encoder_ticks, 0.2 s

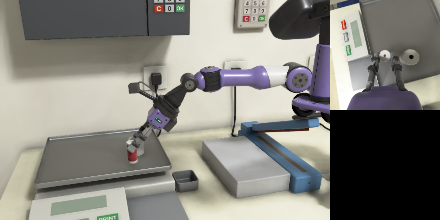R joints -48 62 36 0 41 0, 407 445 132, 45 49 -75, 74 -68 0, 24. Camera -149 858 462, 69 -65 -33, -69 -72 -1
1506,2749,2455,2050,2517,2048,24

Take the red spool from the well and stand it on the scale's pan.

1506,2749,2460,2050,2511,2048,18
